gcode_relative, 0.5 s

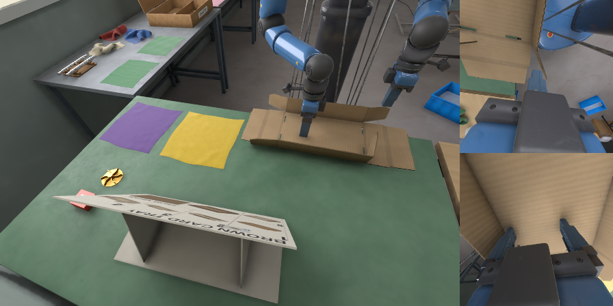R 277 -62 15, -1 0 -100, 100 -1 -1, 93. L 188 185 86, 0 0 -100, -100 1 0, 0. Base. Camera 911 -94 578, -59 -27 -76, -32 94 -9

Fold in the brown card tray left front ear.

T1 G91 G1 X0.0 Y0.0 Z0.0 A0.0 B0.0 C0.0 S94.0
T2 G91 G1 X-31.0 Y-1.1 Z-49.4
